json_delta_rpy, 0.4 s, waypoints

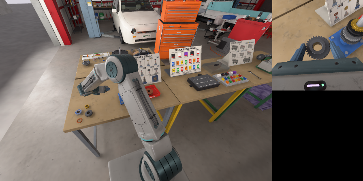R 665 169 157, 63 -43 -65, -56 -83 0, 69. Camera 2 124 723, 68 -24 -69, -33 -95 0

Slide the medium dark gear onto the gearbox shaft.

{"arm": {"position": {"x": -14.0, "y": -122.1, "z": 104.9}, "rotation": {"roll": -0.3, "pitch": -0.2, "yaw": -7.3}, "grip": 0.53}}
